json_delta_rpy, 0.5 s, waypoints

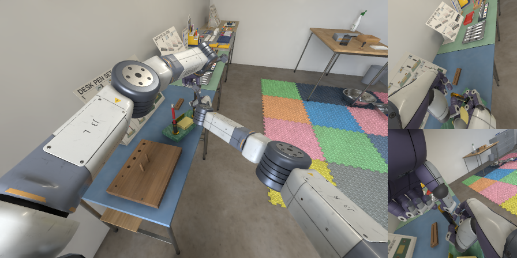R 799 153 896, 57 70 -44, 78 -63 0, 1, tips 18 34 107, 19 55 108, 7 45 62, -10 43 56, -23 42 50. L 794 151 954, -2 0 -100, -77 -64 2, 9, tips 18 -30 107, 17 -64 108, 6 -43 74, -9 -40 66, -21 -39 60. Head 12 44. Camera 131 15 1350, 71 15 -69, 20 -98 0

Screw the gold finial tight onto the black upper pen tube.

{"right": {"position": {"x": 0.1, "y": 0.8, "z": 0.6}, "rotation": {"roll": -0.1, "pitch": -0.5, "yaw": 0.0}, "grip": 0.00, "thumb": {"thumb_x": 1.8, "thumb_y": 14.2, "thumb_z": -6.5}, "index": {"index_x": 2.3, "index_y": -15.3, "index_z": -10.5}, "middle": {"middle_x": -0.1, "middle_y": 0.0, "middle_z": 0.5}, "ring": {"ring_x": -0.1, "ring_y": 0.1, "ring_z": 0.1}, "little": {"little_x": 0.3, "little_y": 0.0, "little_z": 0.0}}, "left": {"position": {"x": -1.8, "y": 0.9, "z": -1.0}, "rotation": {"roll": 0.1, "pitch": 0.2, "yaw": 0.2}, "thumb": {"thumb_x": -0.1, "thumb_y": 0.5, "thumb_z": -0.1}, "index": {"index_x": 0.0, "index_y": 0.1, "index_z": -0.2}, "middle": {"middle_x": 0.0, "middle_y": 0.0, "middle_z": -0.4}, "ring": {"ring_x": 0.0, "ring_y": 0.2, "ring_z": -0.2}, "little": {"little_x": 0.2, "little_y": 0.0, "little_z": 0.1}}}
